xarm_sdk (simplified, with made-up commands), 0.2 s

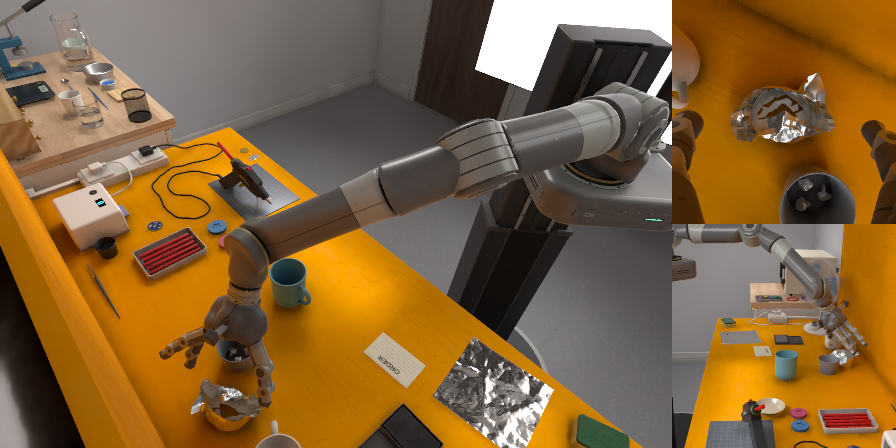R 425 -716 110, 45 -18 -88, -36 -93 0, 150, tips 0 -88 176, 30 124 157, 0 85 178, -30 123 159. Camera 801 -514 889, -73 -1 -68, -6 100 5
arm.set_servo_cartesian([425.0, -715.9, 110.1, 179.9, -28.8, -21.1])
arm.set_gripper_position(837)
arm.move_thumb(0.0, -88.0, 175.8)
arm.move_index(30.3, 124.3, 156.8)
arm.move_middle(0.0, 85.4, 178.0)
arm.move_ring(-30.3, 122.8, 158.8)

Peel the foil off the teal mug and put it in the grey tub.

arm.set_servo_cartesian([429.9, -718.4, 81.7, 179.9, -28.9, -21.1])
arm.set_gripper_position(838)
arm.move_thumb(0.0, -87.8, 175.5)
arm.move_index(30.3, 124.3, 157.3)
arm.move_middle(0.0, 85.8, 177.9)
arm.move_ring(-30.3, 125.1, 156.6)
